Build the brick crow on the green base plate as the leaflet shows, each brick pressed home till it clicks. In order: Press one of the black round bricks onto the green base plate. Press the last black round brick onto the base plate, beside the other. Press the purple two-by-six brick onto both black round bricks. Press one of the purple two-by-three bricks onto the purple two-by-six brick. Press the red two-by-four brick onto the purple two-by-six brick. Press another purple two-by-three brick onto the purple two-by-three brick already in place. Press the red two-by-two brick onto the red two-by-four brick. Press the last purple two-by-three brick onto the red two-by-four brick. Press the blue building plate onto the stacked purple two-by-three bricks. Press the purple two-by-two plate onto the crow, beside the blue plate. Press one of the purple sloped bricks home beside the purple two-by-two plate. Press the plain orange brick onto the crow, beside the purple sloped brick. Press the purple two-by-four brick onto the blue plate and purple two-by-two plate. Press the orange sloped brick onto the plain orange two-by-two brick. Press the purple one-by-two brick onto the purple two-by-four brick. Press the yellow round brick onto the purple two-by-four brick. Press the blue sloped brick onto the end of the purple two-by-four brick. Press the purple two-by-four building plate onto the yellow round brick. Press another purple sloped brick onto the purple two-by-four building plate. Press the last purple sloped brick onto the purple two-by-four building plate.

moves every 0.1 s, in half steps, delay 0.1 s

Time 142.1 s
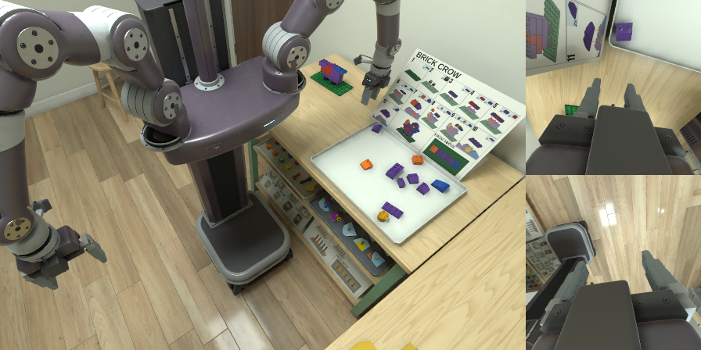C553 R395659305499600499417499444094e416550346 L604690481499600501422500437043e573573466

L539512395
L539514395
L540516397
L540516397
L540516397
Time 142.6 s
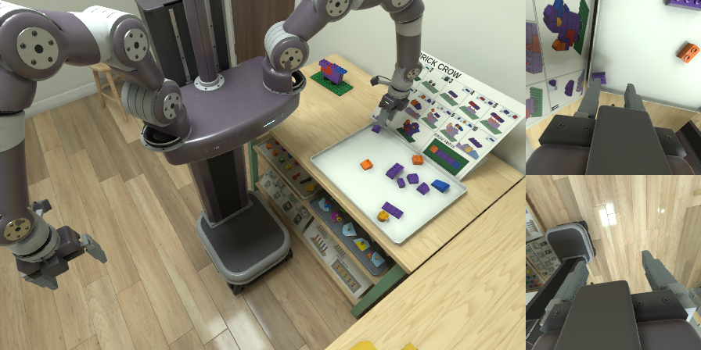C553 R395659305499600499417499444094e416550346 L614694454499600501422500438043e581576448

L537516396
L537516396499502498500
L537514396
L539516398
L540516397
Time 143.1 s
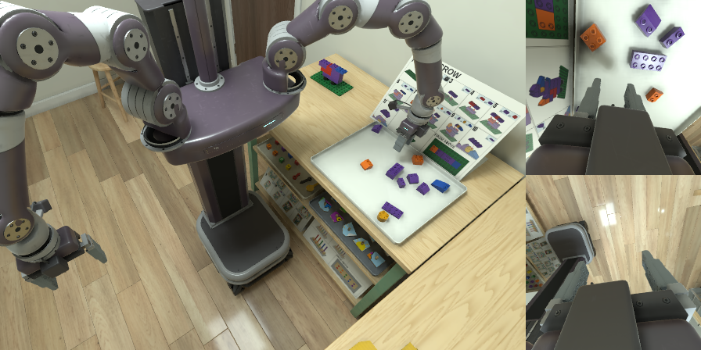C553 R395659305499600500417499444094e416550346 L624698427499600501421500439043e585584431

L540516397
L537514399
L535514406
L528512423
L521508445
